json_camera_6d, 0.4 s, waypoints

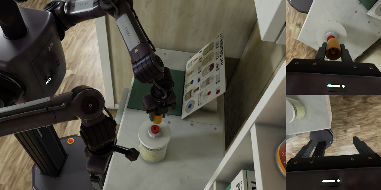R -109 213 758, -2 62 78, -24 76 -61, 110. L 56 80 979, -3 62 79, 94 -26 24, 37. Base. Camera 1095, 2 -62 -78
{"right": {"position": [-0.109, 0.213, 0.758], "rotation": [0.971, 0.200, -0.128, -0.236, 0.758, -0.608], "gripper": 0.110}, "left": {"position": [0.056, 0.080, 0.979], "rotation": [-0.350, -0.743, 0.571, 0.937, -0.259, 0.236], "gripper": 0.037}, "base": [0.000, 0.000, 0.000]}

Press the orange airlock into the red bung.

{"right": {"position": [-0.109, 0.212, 0.759], "rotation": [0.971, 0.200, -0.128, -0.236, 0.758, -0.608], "gripper": 0.110}, "left": {"position": [0.051, 0.090, 0.973], "rotation": [-0.349, -0.740, 0.575, 0.937, -0.258, 0.237], "gripper": 0.000}, "base": [0.000, 0.000, 0.000]}
